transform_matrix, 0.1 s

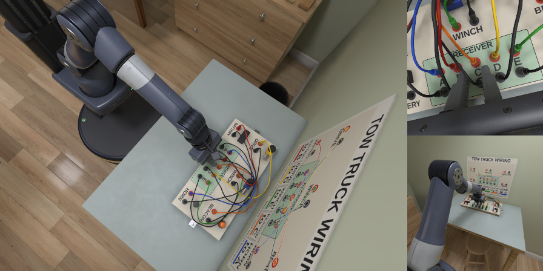R 691 3 75, 51 0 -86, -1 -100 -1, 21. Base. Camera 708 -176 831, -13 29 -95, 80 59 7
matrix: 0.863 -0.005 0.505 0.691 -0.009 -1.000 0.004 0.003 0.505 -0.008 -0.863 0.075; gripper: 0.021
base: 0.000 0.000 0.000

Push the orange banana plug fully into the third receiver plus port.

matrix: 0.864 -0.005 0.503 0.650 -0.008 -1.000 0.004 0.003 0.503 -0.008 -0.864 0.109
